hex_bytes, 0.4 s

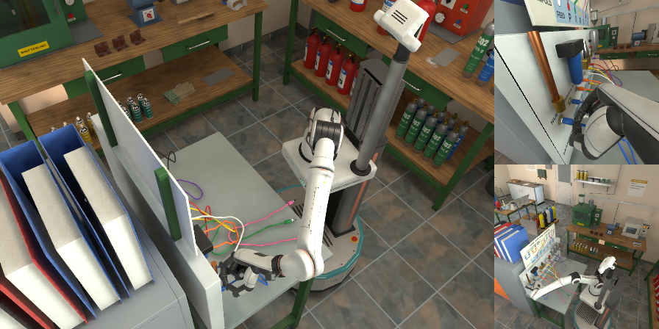R -48 1219 505, -54 74 -39, -59 0 81, 0, tips 24 59 155, 26 79 157, 9 64 88, -14 62 79, -31 60 72. Base. Camera 1409, 1 77 64, 100 -1 0

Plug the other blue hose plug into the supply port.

800800800800800800FFF800800800800800800800800800800800800800800800800800800
